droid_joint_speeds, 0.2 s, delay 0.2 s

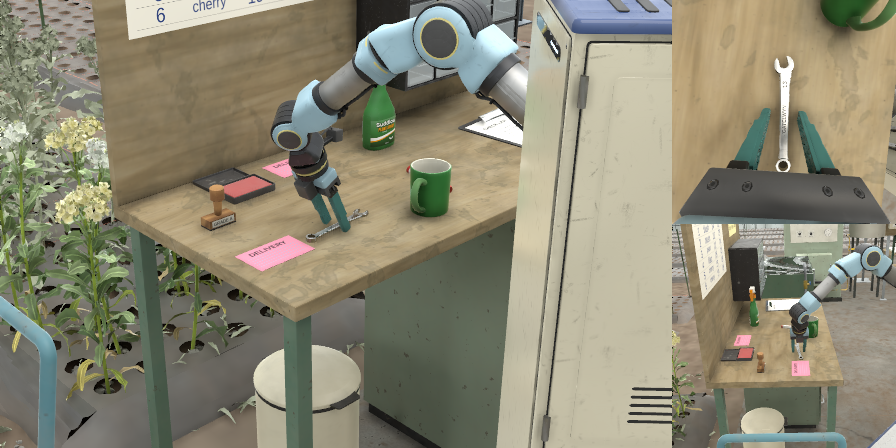R joints 29 48 1 84 -30 59 -59, 631 -506 865, -29 -31 -90, -74 67 0, 40. Torso joints 630. Camera 571 1227 1695, 3 -90 -43, -100 -3 0

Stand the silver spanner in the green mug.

[-0.04, -0.04, 0.01, 0.01, 0.00, 0.04, 0.00, 0.50, 0.000]
